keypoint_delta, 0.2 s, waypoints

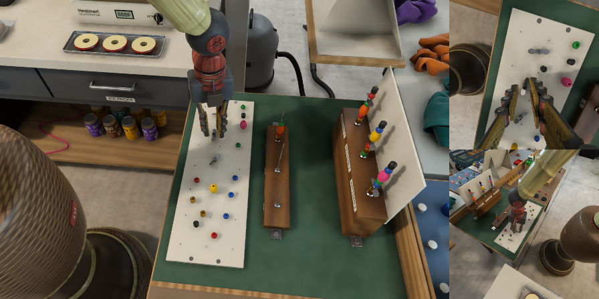R -33 630 506, 0 100 0, 98 0 22, 22. Camera 665, 0 82 57, 100 1 0

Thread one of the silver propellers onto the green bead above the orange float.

R500509500501500500501499500
